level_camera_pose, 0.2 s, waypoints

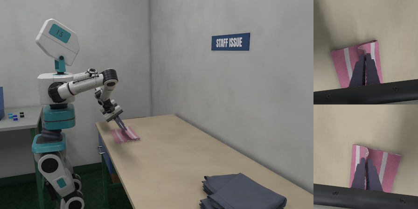R -236 554 1743, 49 86 16, -81 52 -27, 5. L -308 555 1958, 49 86 17, 81 -52 27, 4. Base. Camera 1441, 0 21 98, 100 2 0
R441639686549586516419552473005 L423639740549586517581448527004 B500500500

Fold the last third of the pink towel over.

R439641685556581518423559474005 L421641739555582518578442526004
